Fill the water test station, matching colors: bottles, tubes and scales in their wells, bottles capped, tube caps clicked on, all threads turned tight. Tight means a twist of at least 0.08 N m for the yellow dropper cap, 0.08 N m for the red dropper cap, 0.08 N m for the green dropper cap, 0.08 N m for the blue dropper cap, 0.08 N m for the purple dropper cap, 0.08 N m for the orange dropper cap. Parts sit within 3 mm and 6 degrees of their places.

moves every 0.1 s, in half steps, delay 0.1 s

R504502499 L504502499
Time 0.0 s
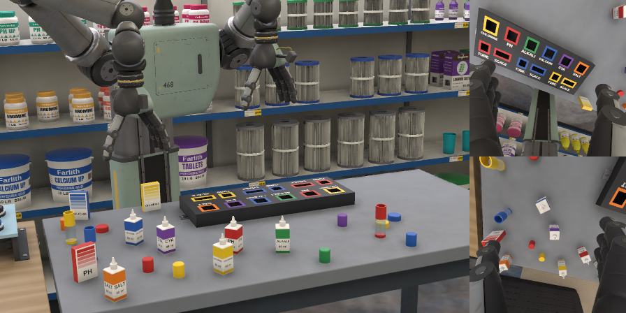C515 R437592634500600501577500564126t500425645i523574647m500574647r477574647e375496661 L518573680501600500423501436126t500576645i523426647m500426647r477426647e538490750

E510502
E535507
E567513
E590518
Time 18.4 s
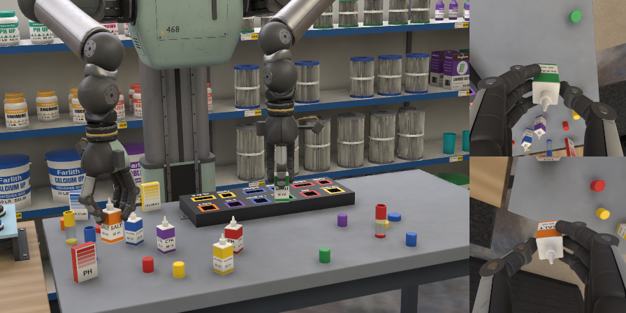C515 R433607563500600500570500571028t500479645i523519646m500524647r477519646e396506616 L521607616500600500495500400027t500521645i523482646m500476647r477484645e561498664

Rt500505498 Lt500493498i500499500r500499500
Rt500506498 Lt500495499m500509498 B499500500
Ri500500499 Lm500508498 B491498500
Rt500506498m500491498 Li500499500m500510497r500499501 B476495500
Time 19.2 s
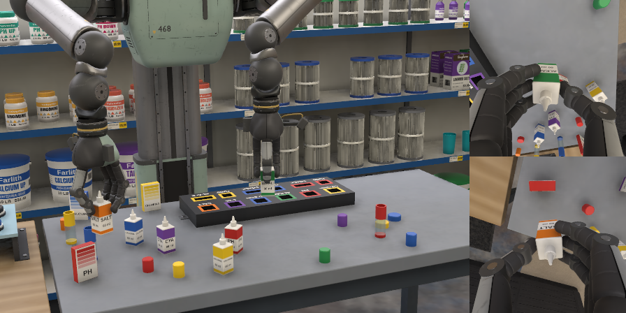C515 R422605581500600499570500571027t500479645i523518645m500524647r477519646e385505634 L511606635500600499495499400028t500521645i523482646m500476647r477483646e551498681

Rm500489497 B482497500
Lt500497499
hold
R506508487 Lm500508498r500499500
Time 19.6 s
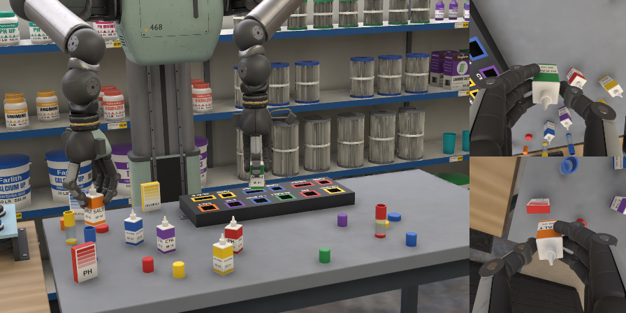C515 R421606585500600500570500572027t500480645i523516645m500524647r477519646e386507638 L509607638500600500495500400028t500521645i523481647m500476647r477482646e548499685

Li500499500
Lm500509498
L497496509t500496499
hold
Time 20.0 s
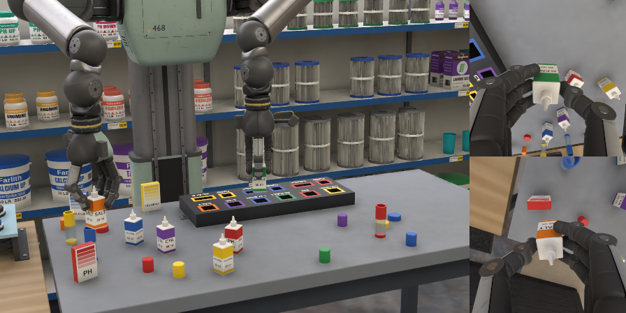C515 R421606584500600500570500571027t500480645i523516645m500524647r477519646e384506638 L509607637500600500495500400028t500522645i523481647m500476647r477482646e549498685

Lt500495498r500501500
hold
hold
R505500504 L504504506m500509497
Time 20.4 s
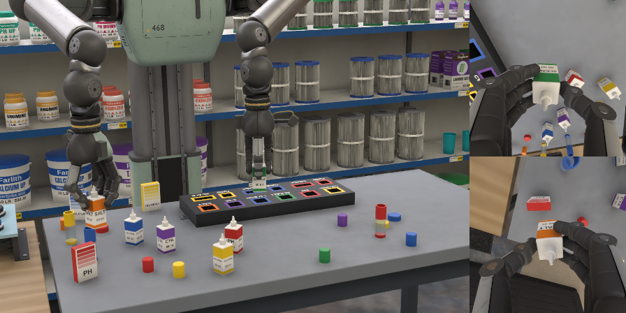C515 R421607584500600500570500571027t500480645i523516645m500524647r477519646e385506638 L510607637500600500495500400028t500521645i523481647m500476647r477482646e549498685

R509498516 L507504517m500510497
R521502531500496500500 L514510532500496500500t500494499i500500499
R535506546500490500500 L521518550500490500500t500494498
R550506564500480500500 L532526568500484500500t500493498i500500501m500510497
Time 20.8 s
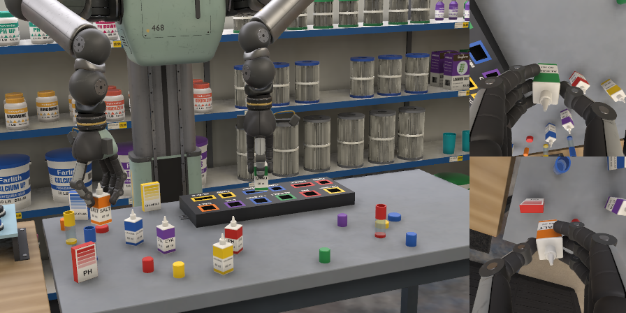C515 R424606589500600500568500573027t500480645i523516645m500524647r477519646e382505638 L512608643500600500498500400028t500521645i523482646m500476647r477482646e552498687

R559506580500468500500 L538532585500480500500i500499501r500501500
R564506590500462500500 L542534595501478503500i500500501
R566506597502460501500e497484503 L543534602501476503500e572508561
R568506597502458501500e509484499 L543534602502476501500e565512563
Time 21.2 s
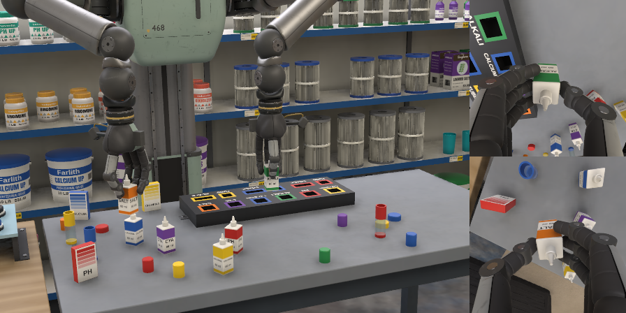C515 R438607611500600500545500589027t500480645i523516645m500524647r477519646e381503638 L521615665500600500516500401027t500521645i523482647m500476647r477483646e569502699

R567506599500458500500e518488498 L542536601502476501500t500494498i500499500e570534575
R566508599502458501500 L536534586502480501500t500495499m500509498e563538575
R564508596502460501500 L530532567500486500500r500499500e544524555
R566508597500460500500 L520528545501490498500e529518539
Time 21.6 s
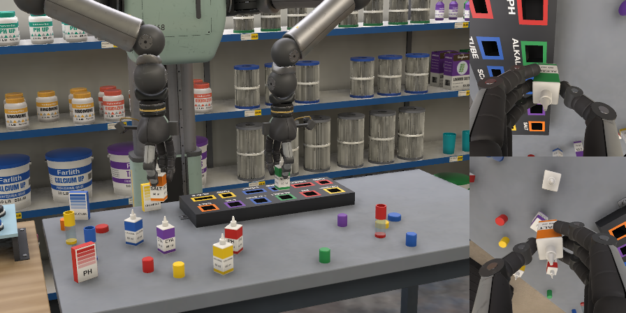C515 R451608631500600500518500598027t500480645i523516645m500524647r477519646e387503638 L528621683499600500529500404028t500521645i523481647m500476647r477483646e580508710

R564508596500458500500 L512524525e521522531
R566506597502458501500 L507516511t500496499i500498500m500507498e514516522
R564508596502458501500 Le505504510
R563518594502462501500 L499504497
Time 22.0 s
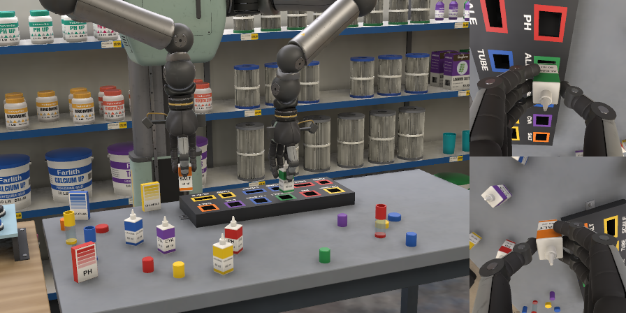C515 R467609655500600500483500598027t500480645i523516645m500524647r477519646e406503637 L530625689500600500532500405028t500521645i523481646m500476647r477482646e584512716

R559534588502470501500 Lm500508498
R545552566501482498500 Lm500509498
R526564536501492498500 Li500500501m500509497
R508558513m500488496
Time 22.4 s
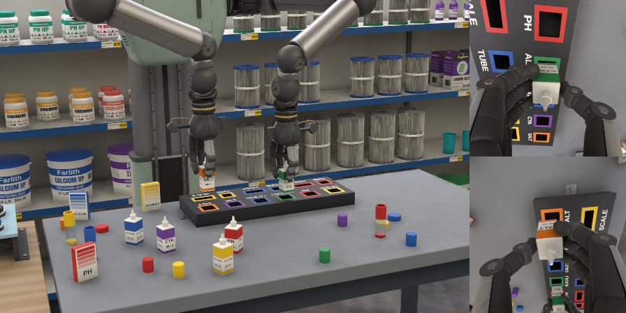C515 R477617670500600500468500595027t500480645i523516645m500524647r477519646e419509639 L530625689500600500532500405028t500521645i523481646m500476647r477482646e583512716

R500542500
R499524496t500508497 Li500499500
Rt500509497i500499500 Lm500507499
Lm500506499
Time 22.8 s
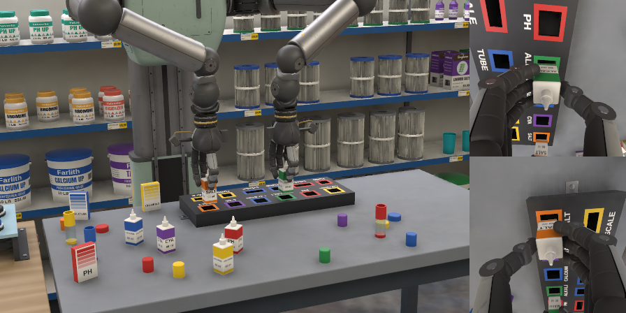C515 R477624671500600500467500594027t500480645i523516645m500524647r477519646e421515640 L530625689500600500532500405028t500522645i523481647m500476647r477482646e583512716

Rm500488496 Lt500496499m500507498r500499500
Lm500508498
R499504497
hold
R496504499 L497502497
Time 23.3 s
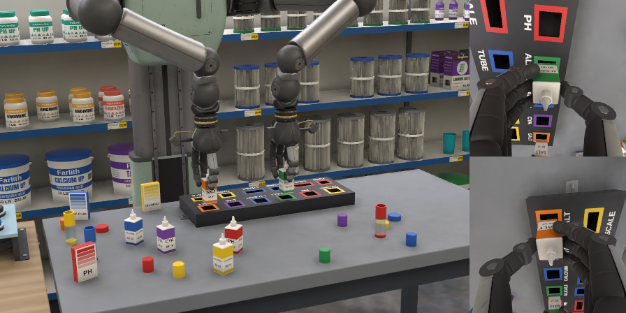C515 R477624671500600500467500594027t500480645i523515645m500524647r477519646e421515640 L530625689500600500532500405028t500522645i523481647m500476647r477482646e583512716

L495502496
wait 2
R499504497
hold
R497508497500502500500 L501508498
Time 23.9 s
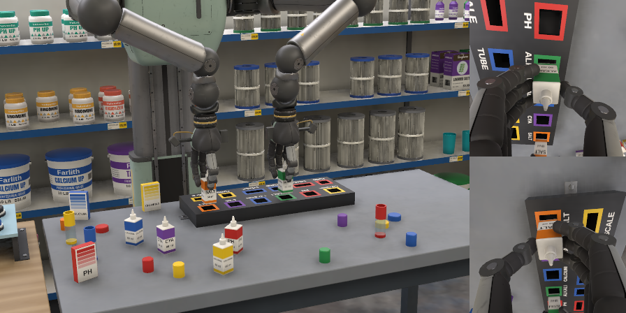C515 R477624671500600500467500594027t500480645i523515645m500524647r477519646e421515640 L529625689500600500532500405028t500522645i523481647m500476647r477482646e583512716

R498512495502504501500 L501512498500502500500
R498514495 L501514498500504500500
R498516495502502501500 L499516497500504500500
R498514495 L499514497
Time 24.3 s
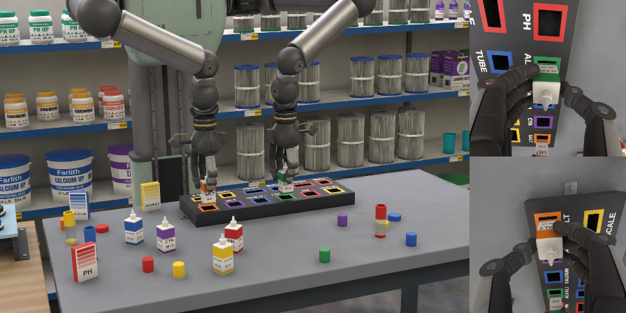C515 R476626671500600501469499595027t500480645i523515645m500524647r477519646e421517640 L530626689500600500531500405028t500522645i523481647m500476647r477482646e583513716

R499512497 L499512496
R499514497 L499512496
R499516497 L499514497
R499520497 L499520497
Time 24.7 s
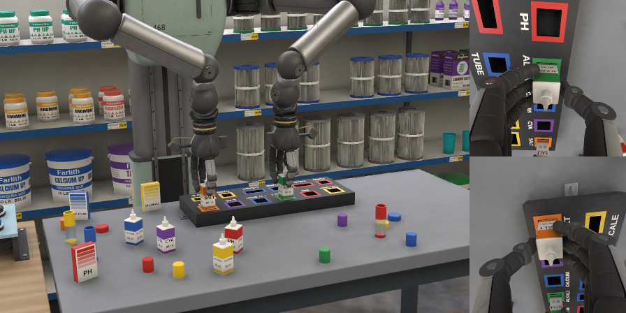C515 R476629671500600501470499595027t500480645i523515645m500524647r477519646e421519640 L530629689500600500530500405028t500522645i523481647m500476647r477482646e583515715

R499524496 L499524497
R499526496 L499526496
R499524497 L501524496
R499520497 L499520497e506518513
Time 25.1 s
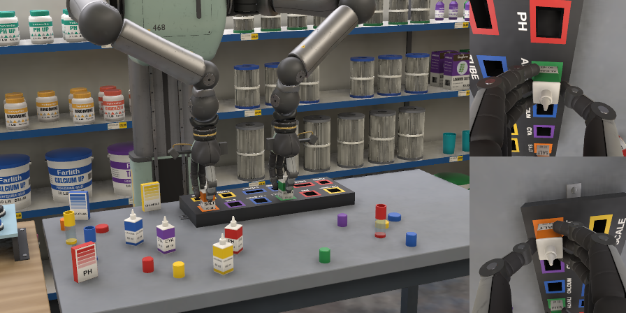C515 R476633671500600501469499595027t500480645i523515645m500524647r477519646e421521641 L530633689500600500530500405028t500522645i523481647m500476647r477482646e582518715

R501514498 L499514497e509520518
R501510498e504494499
hold
L499504497
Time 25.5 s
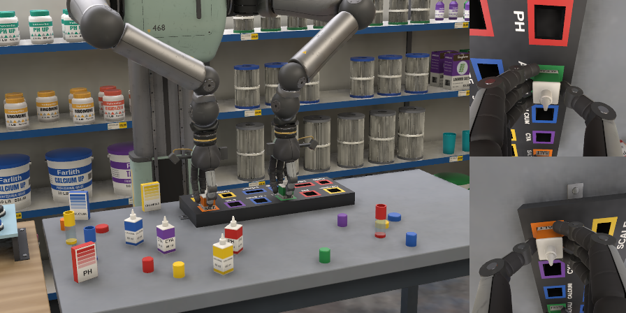C515 R476635671500600501470499595027t500480645i523515645m500524647r477519646e422523641 L530636689500600500530500405028t500522645i523481647m500476647r477482646e582521716

hold
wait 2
Rt500505499m500493498 Lt500498499m500505499
R499506497t500501500m500499500r500499500 L499506497t500499500i500499500m500501500
Rt500499500i500501500m500501500r500501500 Lt500501500m500499500
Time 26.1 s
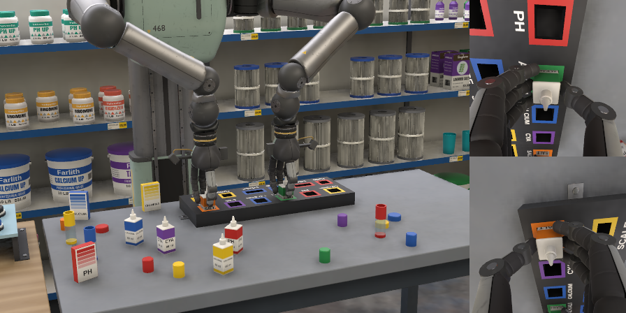C515 R476635671500600501470499595027t500480645i523515645m500524647r477519646e422522641 L530636689500600500530500405028t500522645i523481647m500476647r477482646e582522716

Lr500499500
Rt500499500i500502500m500501500r500502500 Lt500501500i500498500m500499500r500498500
Rt500499500i500502500m500501500r500502500 Lt500502500i500498500m500499500r500497500
Rt500495500i500506500m500504500r500506500 Lt500505500i500494500m500495500r500494500
R499502497t500490500i500514501m500507500r500511501 L501500498t500508499i500489500m500493499r500489500
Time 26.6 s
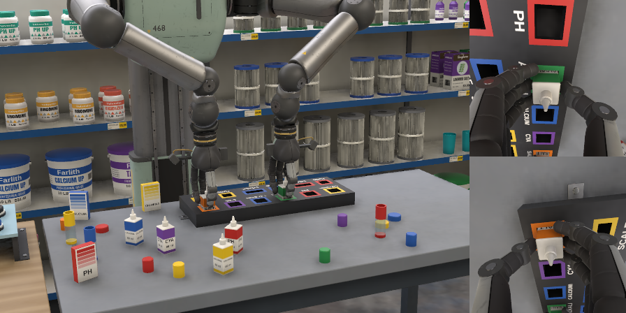C515 R476636671500600501470499595031t500477645i523516645m500526647r477520646e422523641 L530636689500600500530500405032t500524646i523479647m500474648r477480646e582522716

R499492497t500492500i500516501m500506500r500512500 L501490498i500491500m500495499r500491500
R499476496t500495500m500503500r500508500 L499474496i500495500m500499499r500495500
R498454495i500504501m500499500r500502500 L496452492t500502500i500499500
R486438493t500501500i500498501m500497500r500498500 L491434482500498500500t500502500r500499501
